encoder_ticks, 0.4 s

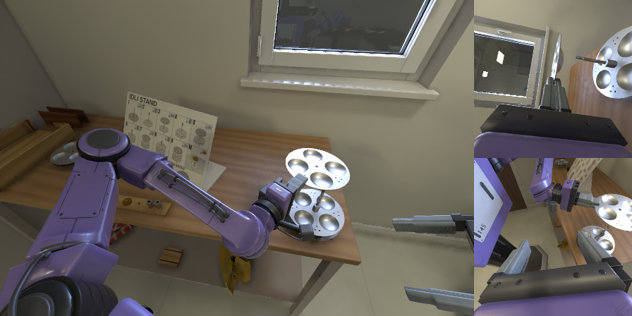R joints 139 81 59 128 129 74 -84, 364 -140 1091, -5 83 -56, 98 14 12, 94. L joints 101 45 68 139 -33 90 -11, 506 50 1032, 96 -29 -5, -5 2 -100, 1. Torso joints 688. Base. Head 27 41. Camera 125 38 1412, 67 34 -66, 45 -89 0
3632,2975,2715,3506,3514,2888,1095,94,3195,2564,2817,3625,1668,3070,1918,1,688,0,0,2048,2354,2519

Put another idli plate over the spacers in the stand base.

3632,2976,2715,3506,3513,2888,1094,94,3150,2524,2779,3627,1585,3060,1949,0,688,0,0,2048,2354,2519
